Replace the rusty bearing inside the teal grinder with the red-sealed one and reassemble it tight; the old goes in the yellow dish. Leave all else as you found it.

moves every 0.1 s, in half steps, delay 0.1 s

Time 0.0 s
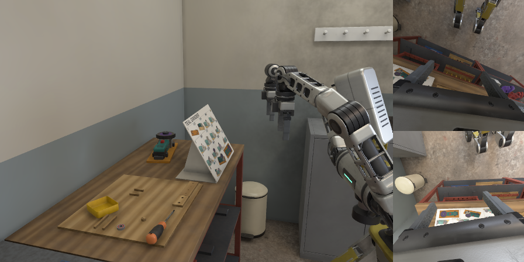C516 R583587612500600500491500400110e647566613 L576584526500600500490500400110e603554465

hold
R500498500 L500498500
R500490500e500490500 L500490500e500490500
R500480500e500478500 L500480500e500478500
R500470500e502470501 L500470500e500468500
R500462500e500462500 L500462500e500462500
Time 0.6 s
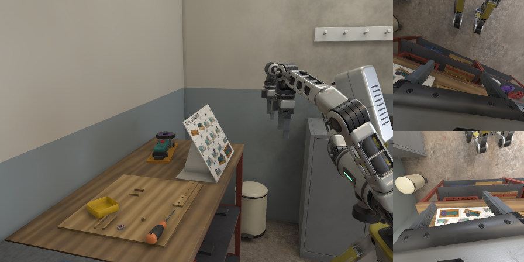C516 R583585612500600500491500400110e647564613 L576581526500600500490500400110e603552465

R500454500e498456499 L500454500e499458502
R500446500e496452495 L500446500e501458506
R500452500e498456496 L500452500e501458503
R500456500e498458499 L500456500e502458501
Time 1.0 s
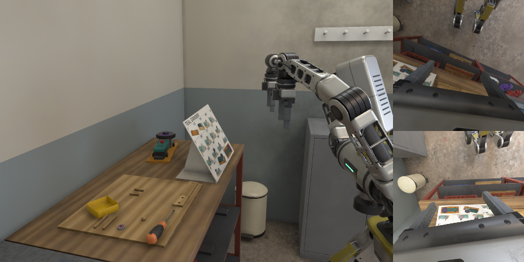C516 R583575612500600500491500400110e647555613 L576571526500600500491500400110e604543465

R500458500e500458500 L500458500e500458500
R500458500e500458500 L500458500e500458500
R500460500e502458501 L500462500e498458499
R500460500e500458500 L500460500e500458500
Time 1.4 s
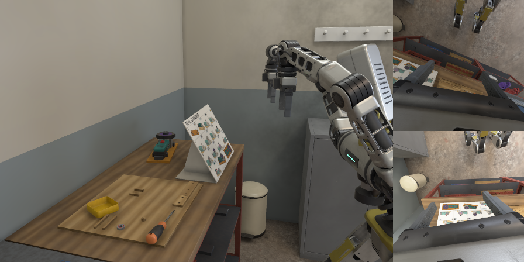C516 R583565612500600500491500400110e647543612 L576561526500600500491500400110e604532465

R500460500e500460500 L500460500e500460500
R500462500e500462500 L500462500e500460500
R500460500e500460500 L500460500e500460500
R500460500e500460500 L500460500e500460500
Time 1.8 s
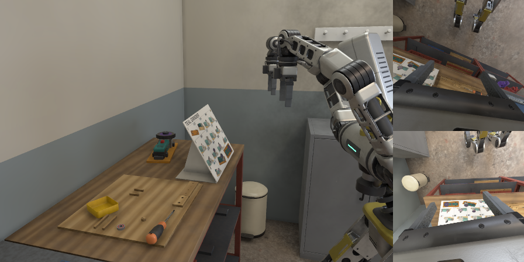C516 R583556612500600500491500400110e647534612 L576552526500600500491500400110e604523465

R500458500e500460500 L500458500e499460502
R500462500e500460500 L500460500e498460499
R500462500e502460501 L500462500e500458500
R500462500e502460501 L500462500e500458500
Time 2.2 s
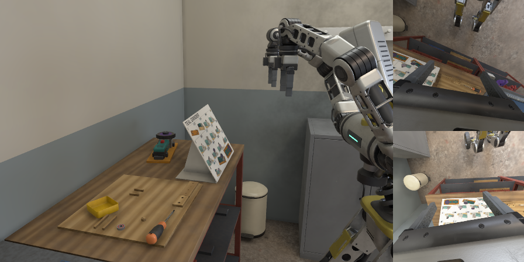C516 R583547612500600500491500400110e647526613 L576543526500600500490500400110e604514465

R500458500e500458500 L500458500e500458500
R500458500e500458500 L500458500e500458500
R500458500e500458500 L500458500e500458500
R500458500e500458500 L500458500e500458500
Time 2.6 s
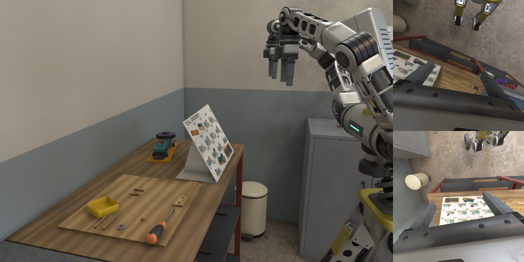C516 R583539612500600500491500400110e647519612 L576536526500600500491500400110e604508465

R500460500e500460500 L500460500e500458500
R500466500e501462503 L500466500e499460497
R500474500e503468507 L500474500e497460493
R500484500e502478504 L500484500e498474496
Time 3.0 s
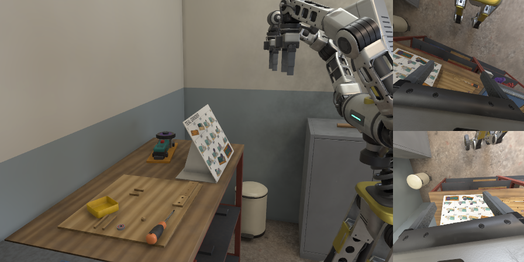C516 R583530612500600500491500400110e647508613 L576526526500600500491500400110e603496465

hold
R500498500
hold
R500498500 L500498500
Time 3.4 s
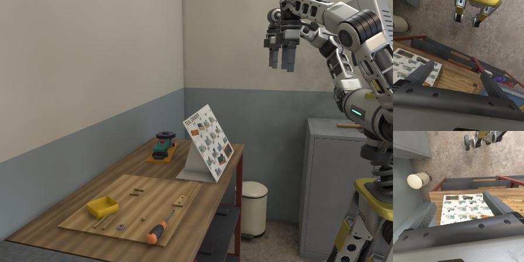C516 R583529612500600500491500400110e647507613 L576525526500600500491500400110e603495464

hold
B501500501
B504500507
B510500517
B518500528
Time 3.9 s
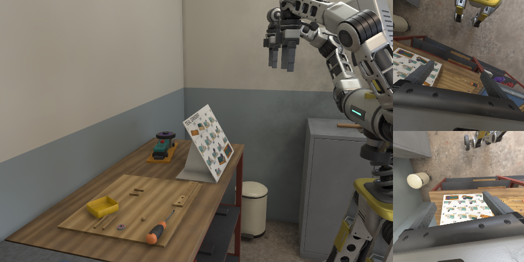C516 R581529611500600500492500400110e643507613 L575525525500600500492500400110e602495464

R494500498 B525501539
B531502550
L497500498 B536502558
R498500496 B540502565
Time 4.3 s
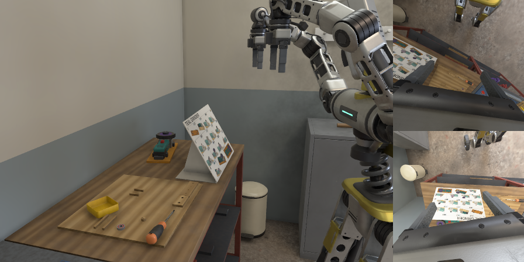C516 R560529603500600500503500400110e623507611 L563525517500600500502500400110e598495459

B543503571
L499500497 B546503576
B548503578
B548504578
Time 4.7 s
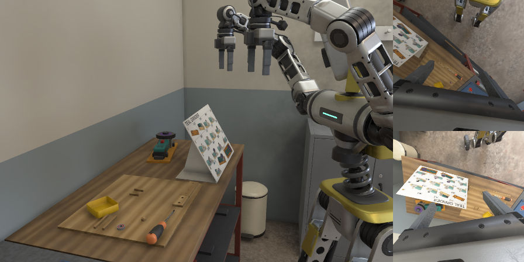C516 R518529576500600500526500404110e571507597 L541525493500600500526500404110e588495443

B547504577
B546503575
B543503570
B539502564
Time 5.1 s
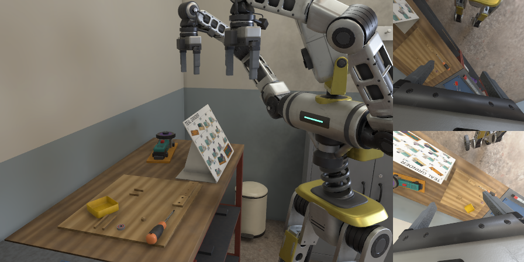C516 R484529541500600500548500412110e532507575 L526525466500600500548500412110e583495428

B534502556
B529501547
B523501537
L501498503 B516500527
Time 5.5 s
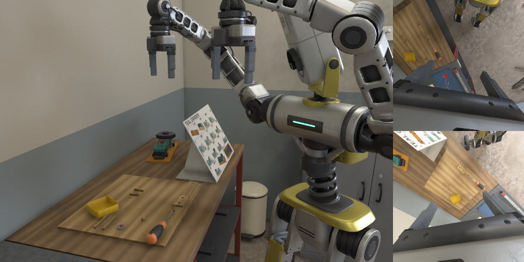C516 R466529513500600500561500421110e510507556 L519525445500600500561500421110e582495418

R502498504 B509500516
R503498507 L501500506
hold
hold
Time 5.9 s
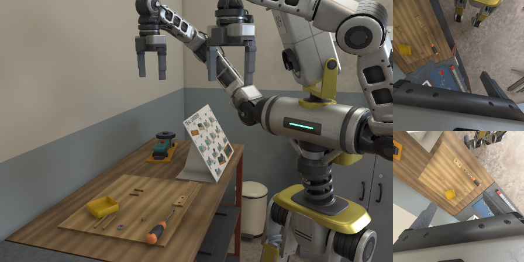C516 R462529506500600500564500423110e507507552 L518525441500600500564500423110e581495417

hold
hold
hold
R499500504500502500500
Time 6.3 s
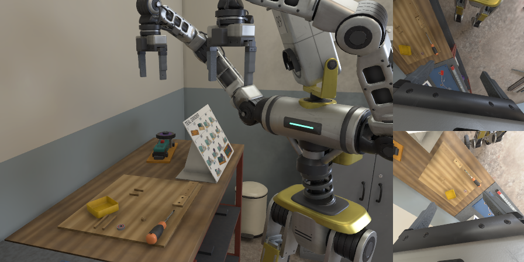C516 R462529506500600500564500423110e507507552 L518525441500600500564500423110e581495417

R499500509497504501500
R495500516497508501500
R492500523494512501500
R492500531493516500500
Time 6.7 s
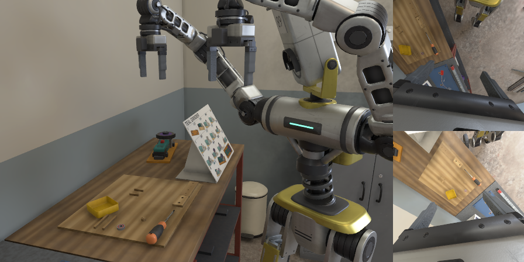C516 R462529508500600499562499421110e507508554 L518525441500600500564500423110e581495417

R491502535492518502500e510512525
R488504540490522501500e513514528
R486506546488524500500e511520531
R486512551487526498500e509528534
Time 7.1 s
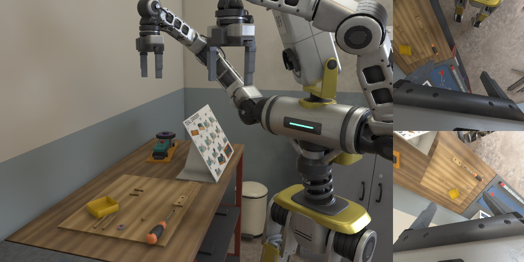C516 R459529517498600491548493413110e509512561 L518525441500600500564500423110e581495417

R485516555487530498500e509532537
R485522555485532497500e508536539
R484526554483532496500e506542538
R483534551481530492500e501548534
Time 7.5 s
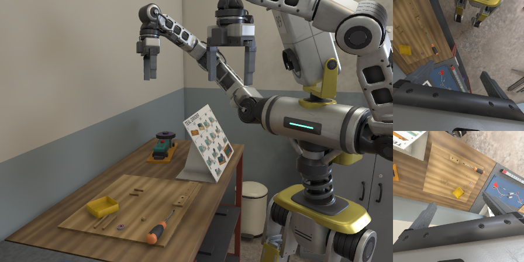C516 R456533528497598480528482406110e511520569 L518525441500600500564500423110e581495417

R483540548482532491500e501550532
R483546541482532488500e497554529
R481550533482530488500
R477556523481528485500
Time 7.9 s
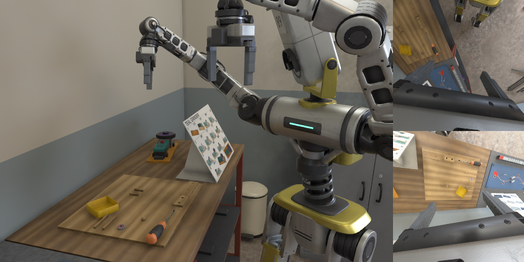C516 R452542538498594467503467406110e510533576 L518525441500600500564500423110e581495417

R476558511482526483500
R473558497482524483500e481560504
R472556484485522483500e472564496
R472556470488520482500e463560487
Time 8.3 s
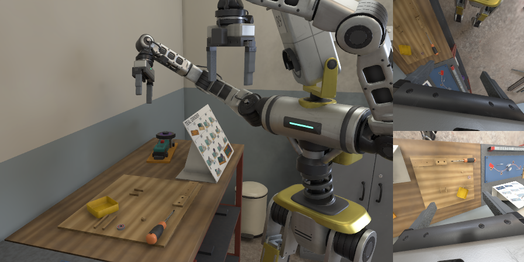C516 R447555539501589454480455413110e505546577 L518525441500600500564500423110e581495417

R471550457489518481500e463552480
R471544443492516480500e460544474
R471538431494516480500e456538464
R473530420497516479500e454528458 Le501500498
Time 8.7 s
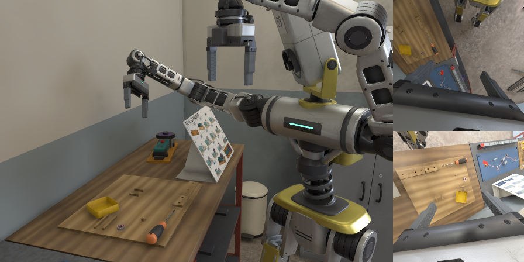C516 R441564531507585447464452420110e499554573 L518525441500600500564500423110e581496417

R474520411500518478500e451518451
R476512398505522477500e450506441 Le499500497
R480512391511526472500e452494438 Le499502497
R489512397516534468500e456486435
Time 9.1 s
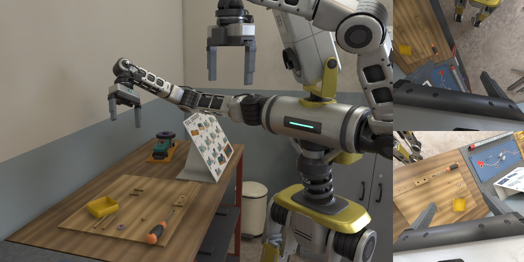C516 R435570509514583447444463426110e486557559 L518525441500600500564500423110e581495417

R495516406523542465500e462482437 Le501500503
R500518416528546465500e471476443
R501514426528548468500e474478442
R502512432530548472500e478470442
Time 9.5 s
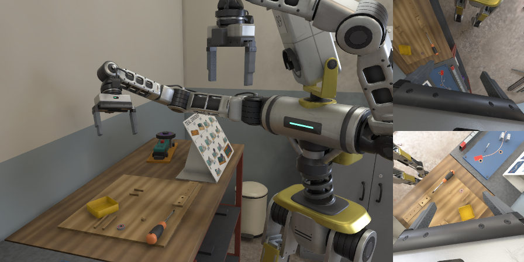C516 R434573489521588457417493444110e479553545 L518525441500600500564500423110e581495417

R502508439531548478500e485468447
R502502446532548485500e490466453
R501500455531548489500e492468454
R499496461529548493500e494466455
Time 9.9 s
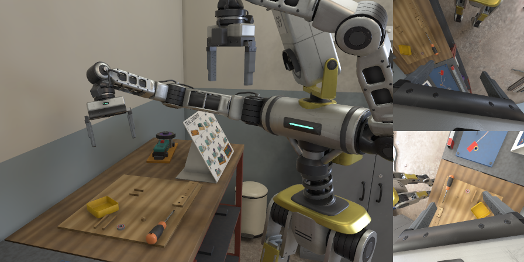C516 R435574477522593470404516479110e476546534 L518525441500600500564500423110e581495417

R498492467527548496500e499464461
R494488472526546500500e502462461
R494486477524544504500e504464464
R495486482521542504500e505468470
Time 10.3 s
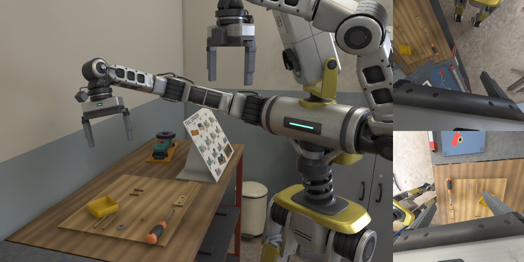C516 R434572470516597483403519517110e476538525 L518525441500600500564500423110e581496417

R494484487518540505500e508470474
R492482490516536508500e508470477
R493482493513532509500e509474479
R494484494512530508500e508478481
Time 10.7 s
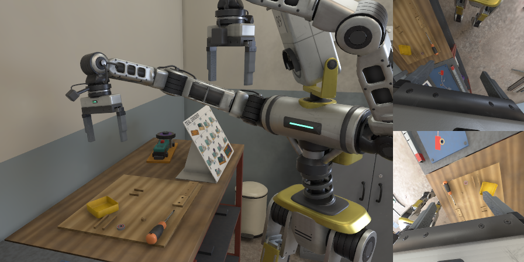C516 R433569467507599493412510546110e478532520 L518525441500600500564500423110e581496417

R493486496510526507500e508480484
R494486498507520507500e508482488
R497490498506516506500
R498492499504512505500
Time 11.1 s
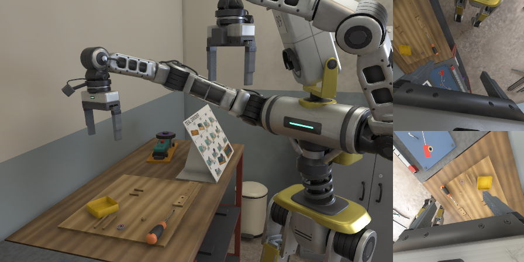C516 R431566466501600499421502561110e479528517 L518525441500600500564500423110e581496417

hold
R498498499500502500500
hold
R500500500
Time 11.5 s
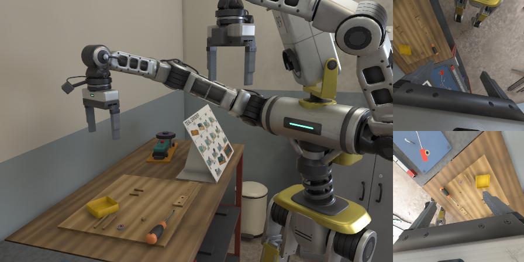C516 R431565466500600500424500565110e480528516 L518525441500600500564500423110e581496417

hold
hold
hold
R501522503500500500460
R503548507500500500460
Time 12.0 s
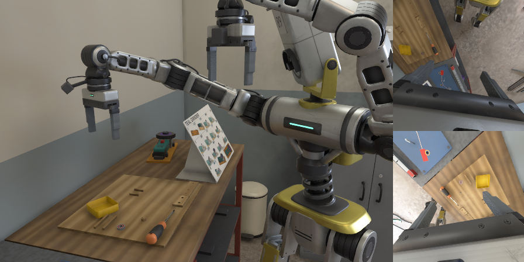C516 R431566466500600500424500565102e479528517 L518525441500600500564500423110e581496417

R503572509500500500460
R505588511500500500473
R507604512
R507612514e491536532
